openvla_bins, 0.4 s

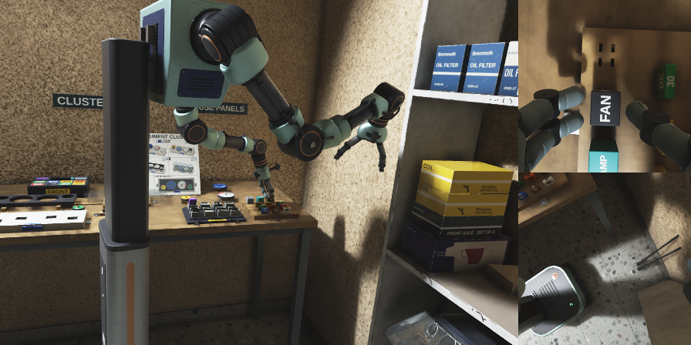R 330 -38 1267, -19 76 62, 97 22 2, 126, tips 0 -75 146, 12 74 147, -12 74 147. L 47 104 1723, 26 91 33, 30 25 -92, 34, tips 0 26 145, 12 -25 146, -12 -25 146. Base. Camera 561, 7 -97 -24

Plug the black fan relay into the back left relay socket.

128 128 128 128 128 128 255 128 128 128 128 128 128 128 128 128 128 131 129 128 128 128 55 128 125 128 128 131 128 128 131 128 128 128 128
